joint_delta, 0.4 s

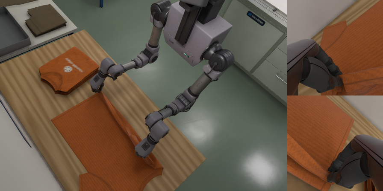R joints -1 -4 103 -3 -72 -1, 449 -252 60, -12 0 -99, 99 0 -12, 1, tips 14 36 125, 21 50 126, 5 53 126, -11 47 122, -28 48 109. L joints 14 -3 101 -3 -85 -1, 524 254 146, -12 0 -99, -99 0 12, 0, tips 14 -37 125, 21 -50 126, 5 -49 126, -11 -47 122, -28 -48 109. Torso joints 554. Base. Camera 928 443 1362, -45 -31 -84, -74 65 16

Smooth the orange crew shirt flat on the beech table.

R521502463501509503499t507546474i498475487m500486493r500501500l500500500 L547506381508566507500t508456475i498525487m500512493r500499500 B500500500
